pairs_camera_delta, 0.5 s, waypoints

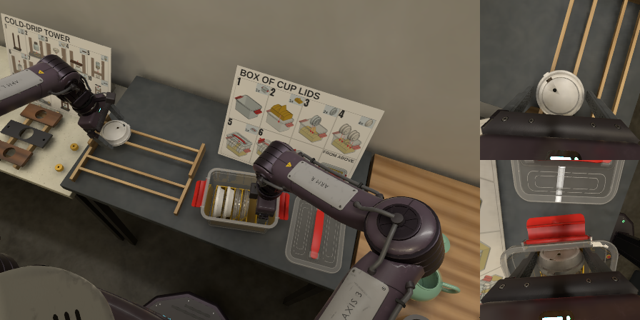R 64 130 927, -7 47 88, -13 87 -48, 90. L -400 -91 1034, 26 49 83, -12 87 -48, 105. Base. Camera 944, 6 -48 -88

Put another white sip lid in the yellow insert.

R: position x=+0 y=+5 z=+7 rotation rx=+0.1 ry=+0.6 rz=-0.3 grip=+7 | L: position x=+2 y=+2 z=+2 rotation rx=-0.1 ry=+0.0 rz=+0.0 grip=-4 | base forward=+0 left=+0 turn_left=+0.0
